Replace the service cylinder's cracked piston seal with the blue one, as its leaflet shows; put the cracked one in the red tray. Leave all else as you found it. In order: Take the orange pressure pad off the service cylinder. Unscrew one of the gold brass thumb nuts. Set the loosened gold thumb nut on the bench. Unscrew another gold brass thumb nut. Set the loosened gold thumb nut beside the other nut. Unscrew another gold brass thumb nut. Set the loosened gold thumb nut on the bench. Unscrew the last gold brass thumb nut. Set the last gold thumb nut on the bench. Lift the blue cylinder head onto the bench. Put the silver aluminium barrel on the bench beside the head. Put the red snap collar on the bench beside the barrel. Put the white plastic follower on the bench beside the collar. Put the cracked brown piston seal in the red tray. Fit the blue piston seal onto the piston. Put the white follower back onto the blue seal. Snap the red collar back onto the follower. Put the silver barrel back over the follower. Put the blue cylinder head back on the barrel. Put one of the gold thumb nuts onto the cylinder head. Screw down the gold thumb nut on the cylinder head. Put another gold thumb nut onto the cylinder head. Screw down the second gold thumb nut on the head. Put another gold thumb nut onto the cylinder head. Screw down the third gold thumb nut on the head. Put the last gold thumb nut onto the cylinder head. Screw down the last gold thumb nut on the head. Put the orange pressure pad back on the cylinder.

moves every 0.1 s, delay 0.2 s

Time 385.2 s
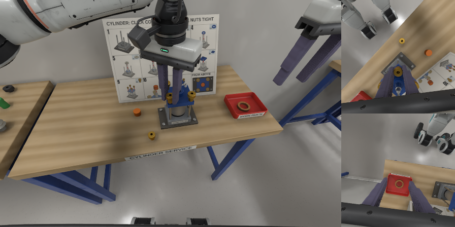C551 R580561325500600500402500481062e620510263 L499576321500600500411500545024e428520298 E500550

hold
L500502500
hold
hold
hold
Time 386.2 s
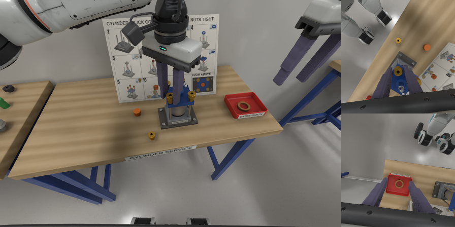C551 R580561325500600500402500481062e620510263 L499575321500600500414500551034e428521298 E500550

L500500500500440500500
L500500500500440500500
L500500500500440500500
L500500500500440500500e499491497
L500500500500441500500
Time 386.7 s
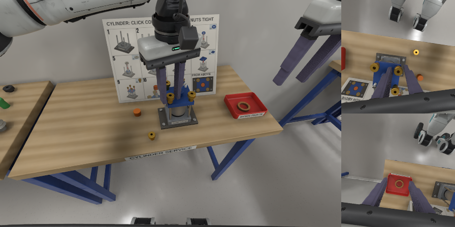C551 R580561325500600500402500481062e620510263 L499575321499600500417500445034e429517297 E500550

L500500500500441500500
L500500500500440499500
L500500500501440500500
L500500500500441500500e501488496
L501500500500441500500
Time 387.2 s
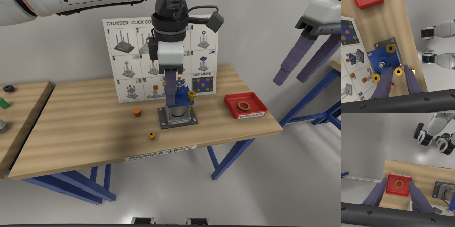C551 R580561325500600500402500481062e620510263 L498575322500600500514500401034e428512296 E500550

L500499500500440500500
L500500500500440500500
L500500500500441500500
L500500500500441500500
L500500500500440500500
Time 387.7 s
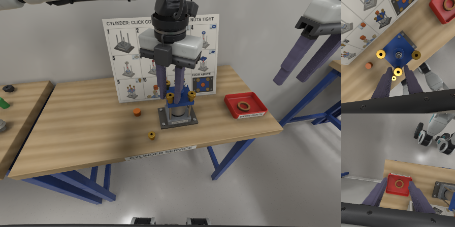C551 R580561325500600500402500481062e620510263 L499575322500600499595500469034e429507294 E500550

L500500500500440501500e504485493
L500500500500445501466
L500499500500466500500
L500500500500488500500
hold
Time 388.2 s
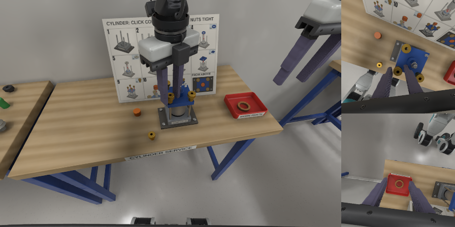C551 R580561325500600500402500481062e620510263 L499575322500600500574500567034e431500291 E500550

hold
hold
L500500500500504500500
L500500500500525500500
L500500500500547500500
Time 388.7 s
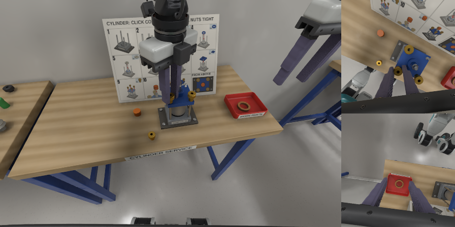C551 R580561325500600500402500481062e620510263 L499575321500600499572501570024e431500291 E500550

L500500500500557500500
L500500500500559499500
L500500500500560499500
L500500500500560500500
L500500500500560500500e499508503
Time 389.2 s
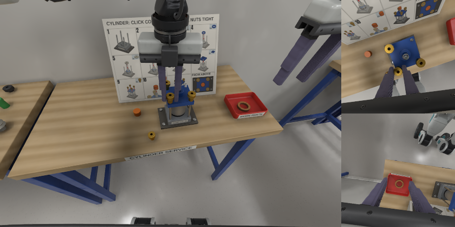C551 R580561325500600500402500481062e620510263 L498575321500600500599500486024e429505293 E500550

L500500500500559499500
L500500500500559500500
L500500500499560500500
L500500500499560500500
L500500500500560500500
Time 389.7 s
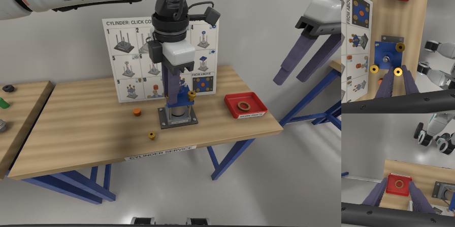C551 R580561325500600500402500481062e620510263 L499575321500600500530500405024e428510295 E500550

L500500500499559500500
L500500500499559500500e501505502
L500500501500560500500
L500500501500560500500
L500500501499559500500
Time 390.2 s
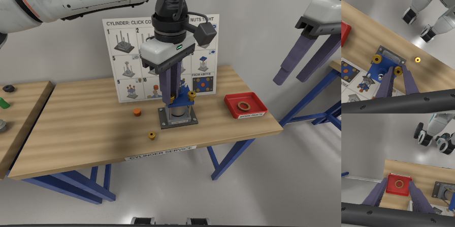C551 R580561325500600500402500481062e620510263 L499575321500600500427500431024e428515297 E500550

L500500501500559500500
L500500501500560500500
L500500501500560500500
L500500501500560500500
L500500501500556500510
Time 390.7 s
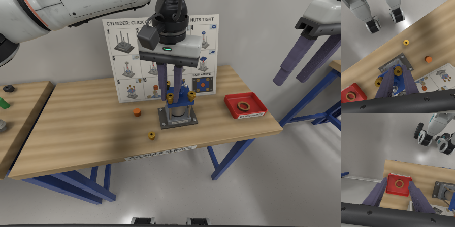C551 R580561325500600500402500481062e620510263 L498575321500600500407500536024e428520298 E500550

L500500501500535500509
hold
hold
hold
hold
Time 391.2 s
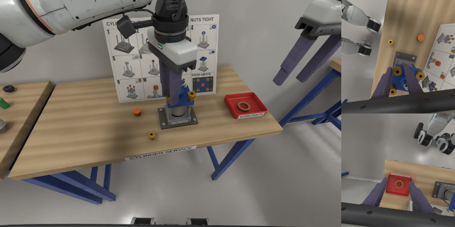C551 R580561325500600500402500481062e620510263 L498575322500600500447500585034e429522298 E500550

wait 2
L500500499500475500500e499495499
L500500499500451500500
L500500500500441500500
L500500500500440500500
L500500500500440500500
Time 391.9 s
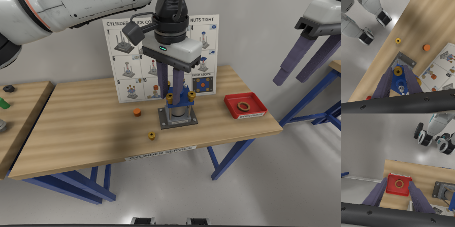C551 R580561325500600500402500481062e620510263 L498575321500600500414500551033e429521298 E500550

L500500500500441500500e498491497
L500500500500441500500
L500500500500440500500
L500500500500440500500
L500500500500441500500
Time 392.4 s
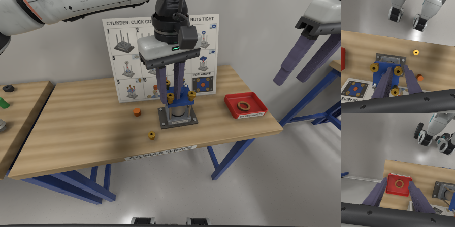C551 R580561325500600500402500481062e620510263 L498575321500600500417500445033e428516297 E500550

L500500500500441500500
L500500500500440500500
L500500500500440500500e500488496
L500500500501440500500
L501499500501441500500
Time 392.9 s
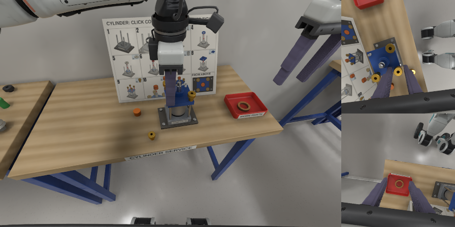C551 R580561325500600500402500481062e620510263 L498575321500600499514499401033e428513296 E500550

L500500500500441500500
L500500500500440500500
L500500500500440500500
L500500500500441500500
L500500500500441500500
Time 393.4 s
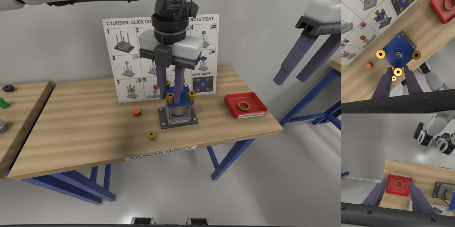C551 R580561325500600500402500481062e620510263 L499575321500600500595500470033e429507294 E500550

L500500500500441500500e504485494
L500500499500445500467
L500499499500465500500
L500500500500487500500
hold
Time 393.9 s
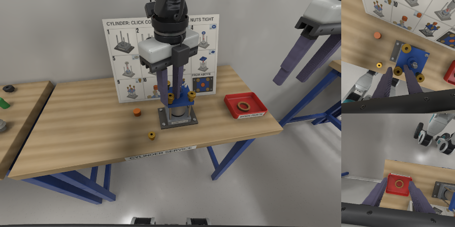C551 R580561325500600500402500481062e620510263 L499575321500600500574500567033e430501291 E500550

hold
hold
L500500500500505500500
L500500500500525500500
L500500500500547500500
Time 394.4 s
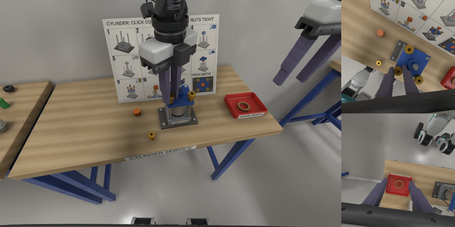C551 R580561325500600500402500481062e620510263 L499575321500600500571500570023e430500291 E500550

L500500500500557500500
L500500500500559500500
L500500500500560500500
L500500500500560500500
L500500500500560500500
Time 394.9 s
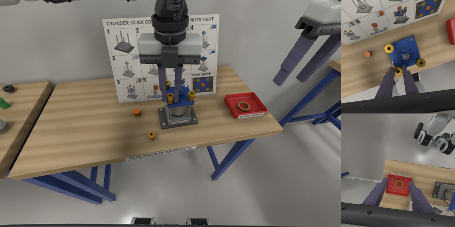C551 R580561325500600500402500481062e620510263 L499575321500600500600500497023e429505293 E500550

L500500500500559500500e499508503
L501500500500559500500
L501500500500560500500
L501500500500560500500
L501500500500560500500
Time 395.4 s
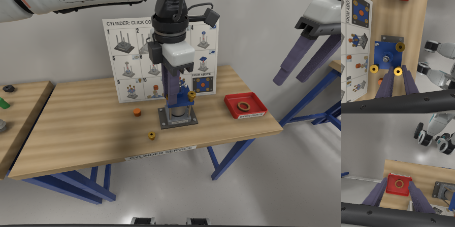C551 R580561325500600500402500481062e620510263 L498575321500600500531500405023e428511295 E500550

L501500500500560500500
L501500500499559500500
L501500500499559500500e500505501
L501500500500560500500
L501500499500560500500
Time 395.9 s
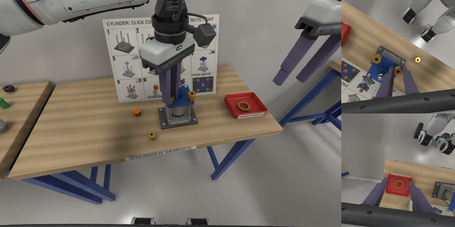C551 R580561325500600500402500481062e620510263 L498575321500600500428500431023e428516297 E500550

L500500499499560500500
L500500499499560500500
L500500499500560500500
L500500499500559500500
L500500499500555500510
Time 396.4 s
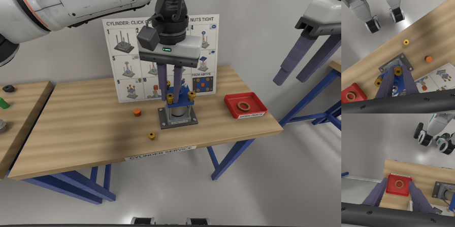C551 R580561325500600500402500481062e620510263 L498575321500600500407500536023e428520298 E500550

L500500500500535500500
L500500500500513500500
hold
hold
hold
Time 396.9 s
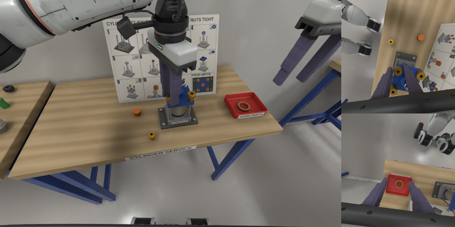C551 R580561325500600500402500481062e620510263 L499575321500600500447500585033e429522298 E500550

L500500500500475500500e499496499
L500500500500450500500
L500500500500441500500
L499500500500440500500
L499500500500440500500e499491498
L500500500500440500500
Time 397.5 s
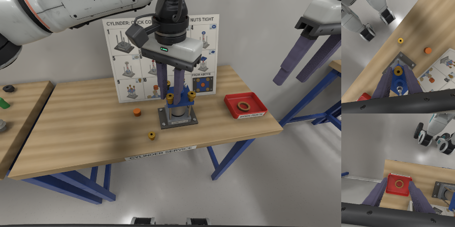C551 R580561325500600500402500481062e620510263 L499575321500600500409500541033e428520298 E500550

L501500500500440500500
L500500500499440500500
L500499500500441499500
L500500500500441500500
L500500500500440500500e500490497
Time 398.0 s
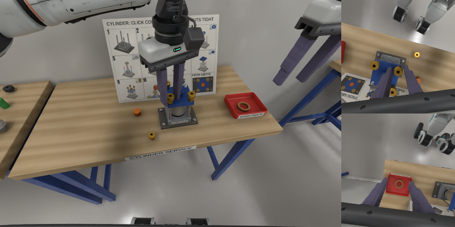C551 R580561325500600500402500481062e620510263 L498575321499600499424499435033e428517297 E500550

L500500500500440500500
L500500500500441500500
L500500500500441500500
L500500500500440500500
L500500500500440500500e501488496
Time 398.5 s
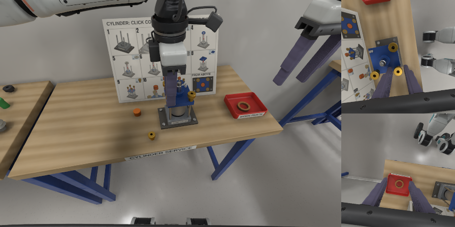C551 R580561325500600500402500481062e620510263 L498575321500600499525500403033e428512296 E500550

L500500500500441500500
L500500500500441501500
L500500500500440501500
L500499500500440500500
L500500499500441500500
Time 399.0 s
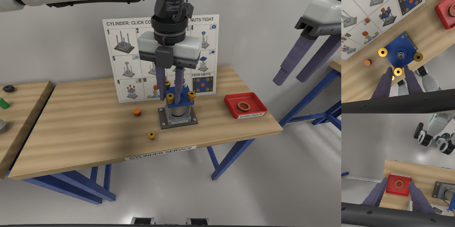C551 R580561325500600500402500481062e620510263 L498575321500600499598500480033e429507294 E500550

L500500500500445500467e504486494
L500500500500465501500
hold
L500500500500498500500
hold
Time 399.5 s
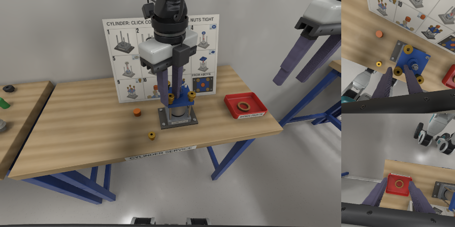C551 R580561325500600500402500481062e620510263 L499575321500600500572500570033e430501291 E500550

hold
L500500500500505500500
L500500500500525500500
L500500500500547500500
L500500500500558499500
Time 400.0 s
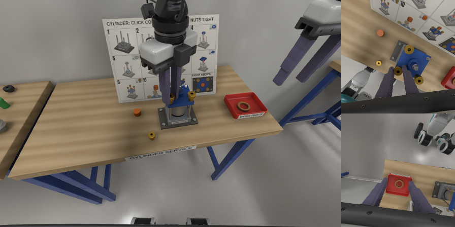C551 R580561325500600500402500481062e620510263 L499575321500600499572501569024e431501291 E500550

L500500500500559499500
L500500500500559499500
L500500500500560499500
L500500500500560499500
L500500500500560499500
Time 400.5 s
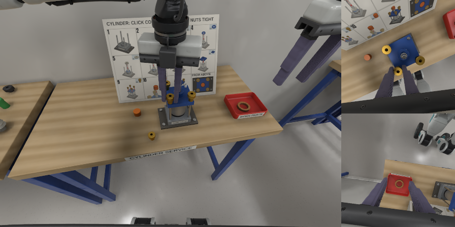C551 R580561325500600500402500481062e620510263 L498575321500600500597500476024e429507294 E500550

L500500500499559499500e499507502
L500500500499559500500
L500500500500560500500
L500500500500560500500
L500500500500560500500
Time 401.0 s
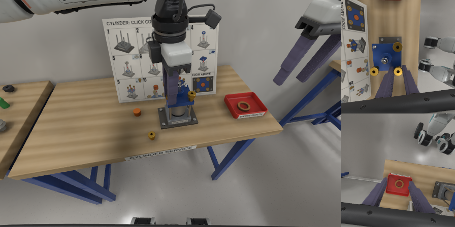C551 R580561325500600500402500481062e620510263 L498575321500600500520500402024e428512296 E500550

L500500500499559500500
L500500500499559500500
L500500500499560500500
L500500500499560500500
L500500500500560500500e500504501
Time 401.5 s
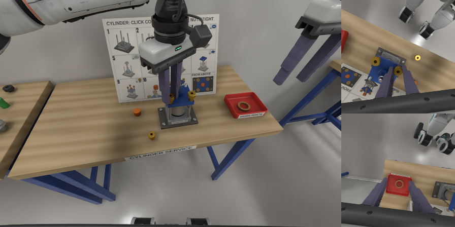C551 R580561325500600500402500481062e620510263 L498575321500600500420500439024e428517297 E500550

L500500500500559500500
L500500500500559500500
L500500500500560500500
L500500500500556500510
L500500500500535500509
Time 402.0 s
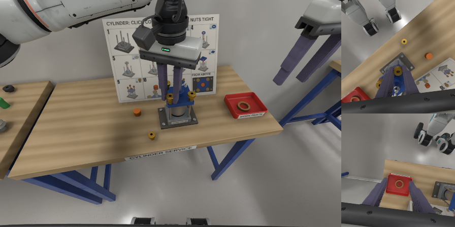C551 R580561325500600500402500481062e620510263 L499575321500600500411500545024e428520298 E500550

hold
L500500500500502500500
hold
hold
hold
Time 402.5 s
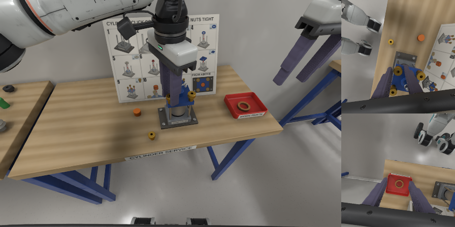C551 R580561325500600500402500481062e620510263 L499575321500600500447500585033e429522298 E500550

hold
L500500500500475500500
L500500500500450500500
L500500500500441500500e498492498
L500500500500440500500
L500500499500440500500
L500500500500440500500
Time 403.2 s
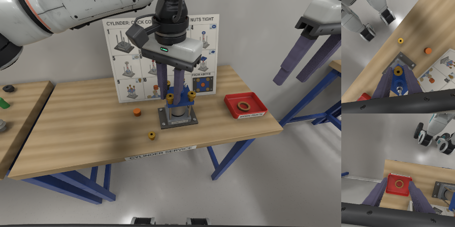C551 R580561325500600500402500481062e620510263 L499575321500600500409500541033e428520298 E500550

L500500500500441500500
L500500500500441500500
L500500500500440500500e498491497
L500500500500440500500
L500500500500440500500
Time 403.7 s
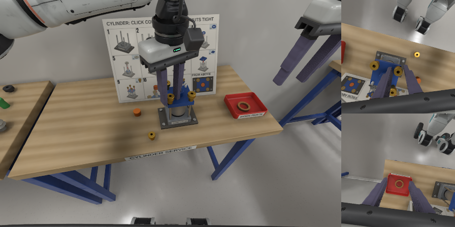C551 R580561325500600500402500481062e620510263 L499576321499600500423499436033e428517297 E500550

L500500500500441500500
L500500500500441500500
L500500500500440500500
L500500500501440500500e500488496
L500500500500441500500
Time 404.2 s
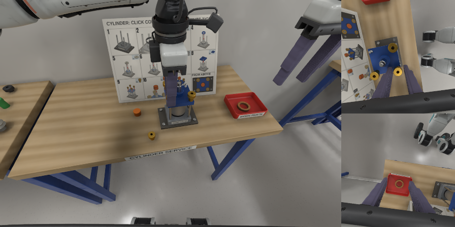C551 R580561325500600500402500481062e620510263 L498576321500600499525499403033e428513296 E500550

L500499500500441500500
L500500500500440500500
L500500500500440500500
L500500500500441501500e503486494
L500500500500441501500
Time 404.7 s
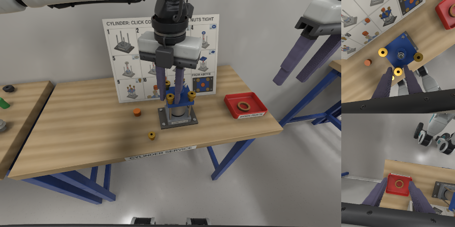C551 R580561325500600500402500481062e620510263 L499576321500600499598500481033e429507294 E500550

L500500500500441500500
L500500500500440500500
L500500500500440500500
L500499500500441501500
L500500499500445501467
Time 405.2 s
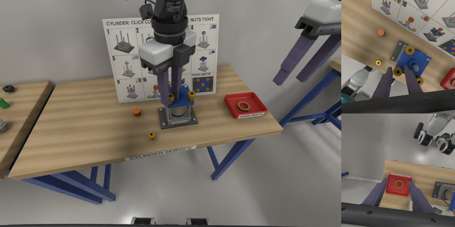C551 R580561325500600500402500481062e620510263 L499576321500600499560500580033e430501291 E500550

L500500500500465500500
hold
L500500500500498500500
hold
hold
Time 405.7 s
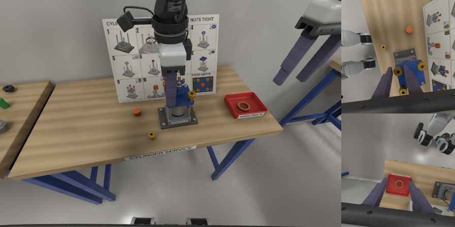C551 R580561325500600500402500481062e620510263 L498575321500600500489500599032e432496289 E500550

hold
hold
L500500500500525500500
L500500500500550500500
L500500500500559500500
L500500500500560499500
